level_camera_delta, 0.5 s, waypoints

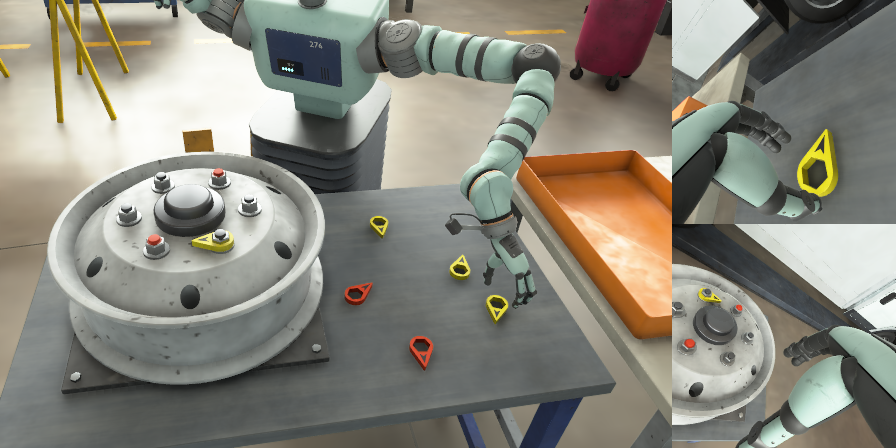R -263 314 1011, 0 100 0, -34 0 -94, 81, tips 13 -10 103, 18 89 104, 3 90 105. L 342 740 724, 0 100 0, -64 0 77, 55, tips 13 -5 105, 18 -73 106, 3 -73 106. Base. Camera 783, 3 63 77, 100 -4 0

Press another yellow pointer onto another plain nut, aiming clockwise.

R500500500 L497500498500500500501t500501500i500500500m500500500 B500500500
